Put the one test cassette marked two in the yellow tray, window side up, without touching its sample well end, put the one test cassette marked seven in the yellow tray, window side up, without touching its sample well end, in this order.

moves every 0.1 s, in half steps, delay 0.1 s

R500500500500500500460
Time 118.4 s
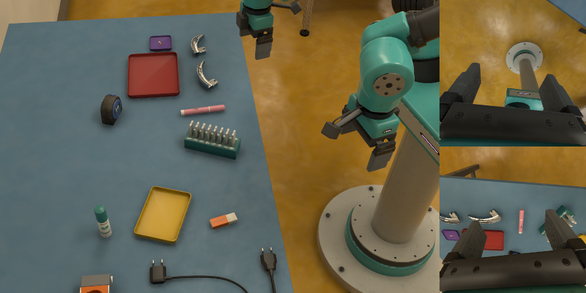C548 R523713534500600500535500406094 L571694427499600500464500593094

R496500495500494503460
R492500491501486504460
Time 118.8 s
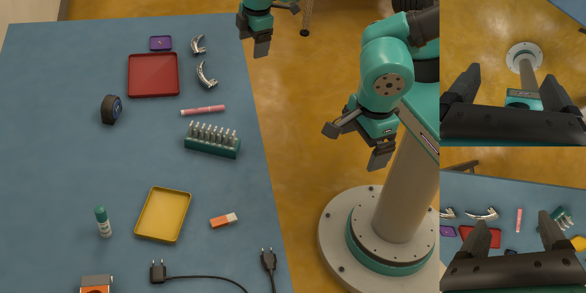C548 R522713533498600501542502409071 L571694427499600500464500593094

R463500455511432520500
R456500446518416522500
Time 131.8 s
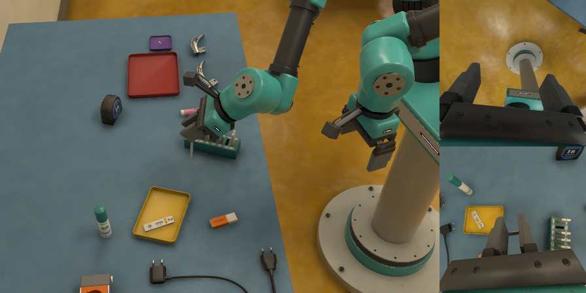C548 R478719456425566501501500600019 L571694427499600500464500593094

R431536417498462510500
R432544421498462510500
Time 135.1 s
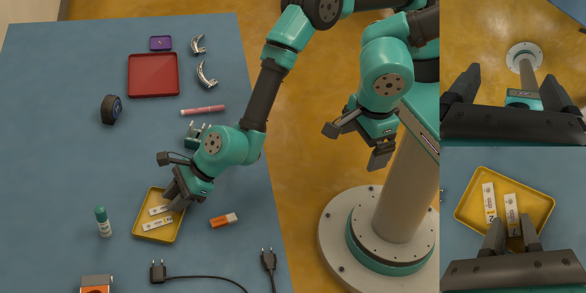C548 R472755438438574475463500593028 L571694427499600500464500593094

R505454503
R512434505500500500540
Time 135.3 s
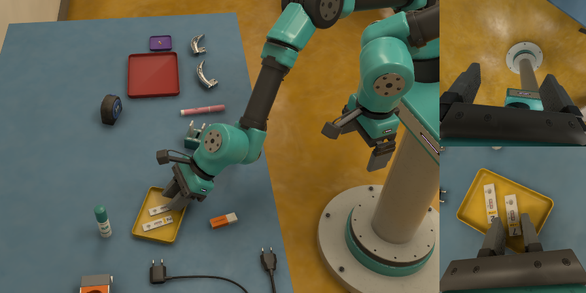C548 R472752438438574475462500593028 L571694427499600500464500593094

R527416511500500500540
R542412517502500499540
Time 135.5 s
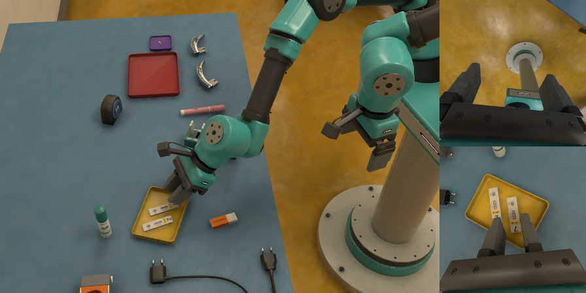C548 R474744439438574475462500593036 L571694427499600500464500593094

R553410521500500500540
R553424521500500500540
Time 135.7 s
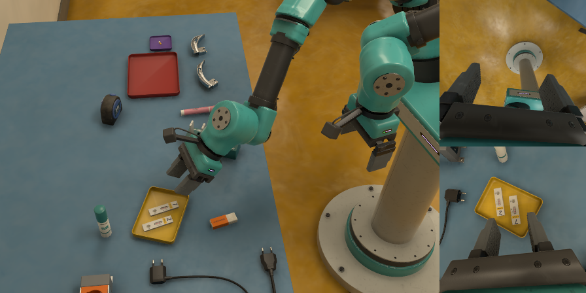C548 R479734440438574475462500593054 L571694427499600500464500593094

R544442518500500500536
R527466511
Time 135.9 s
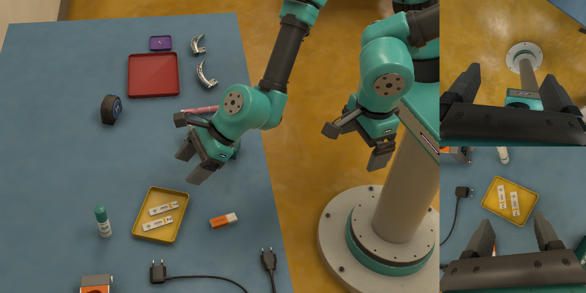C548 R484726443437574475462500593072 L571694427499600500464500593094

R512484505500500497500
R506496501
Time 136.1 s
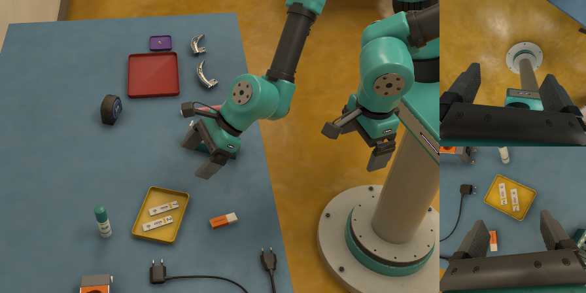C548 R487723444438574475462500593090 L571694427499600500464500593094

hold
hold
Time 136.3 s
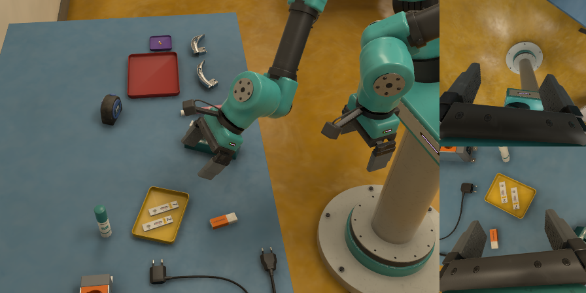C548 R487723444438575475462500593094 L571694427499600500464500593094

hold
hold
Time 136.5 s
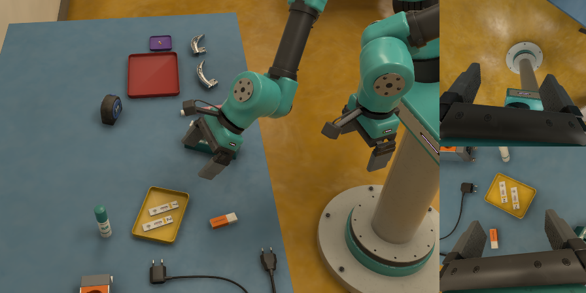C548 R487723444438575475462500593094 L571694427499600500464500593094

hold
hold
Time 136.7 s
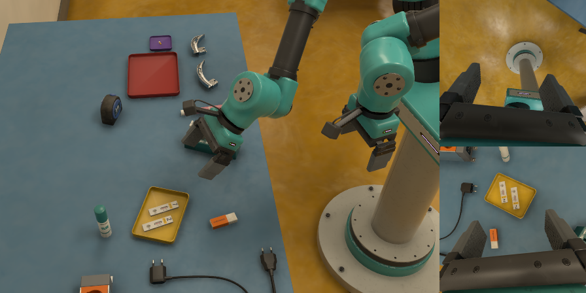C548 R487723444438575475462500593094 L571694427499600500464500593094

hold
hold
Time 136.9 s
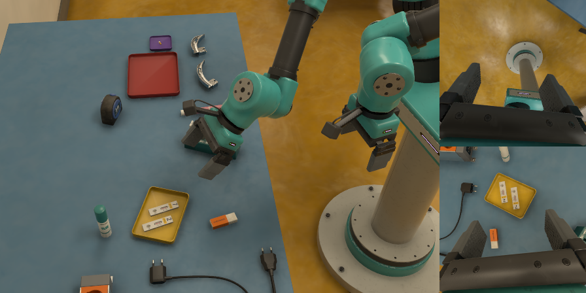C548 R487723444438575475462500593094 L571694427499600500464500593094

hold
hold
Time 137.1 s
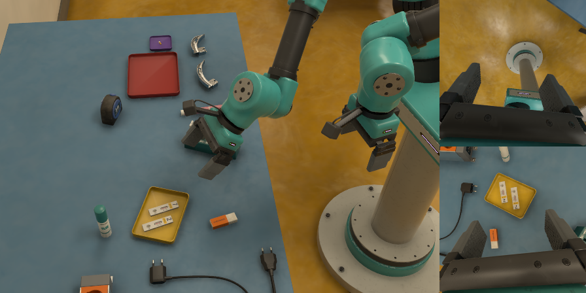C548 R487723444438575475462500593094 L571694427499600500464500593094

done
